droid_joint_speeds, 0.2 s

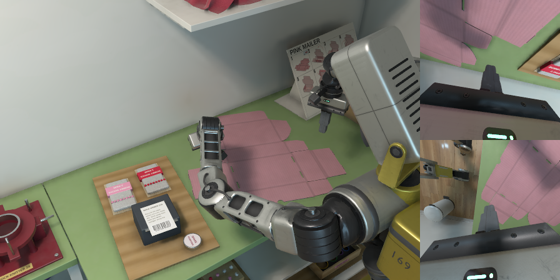R joints 106 43 -89 108 -72 95 -49, 398 -142 260, -4 8 -100, 90 43 0, 0. L joints 67 15 -59 53 -130 60 -156, 693 115 100, 55 -19 -82, 17 98 -11, 0. Torso joints 408. Base. Camera -321 689 1060, 67 -40 -63, -52 -85 -2

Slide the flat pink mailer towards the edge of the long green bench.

[-0.11, 0.25, -0.14, -0.09, -0.23, -0.26, 1.08, 1.00, -0.01, -0.04, -0.02, -0.08, 0.00, -0.06, -0.02, 1.00, -0.001, 0.000, 0.000, 0.00]
